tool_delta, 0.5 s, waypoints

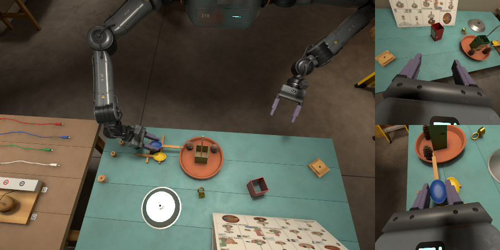R -173 923 403, 76 64 -7, -10 0 -100, 39. L 375 798 470, -34 57 -75, -91 1 41, 76. Base. Camera 995, -2 88 48, 100 3 0

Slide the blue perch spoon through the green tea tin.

R540538530498500500491 L500500500 B500500500
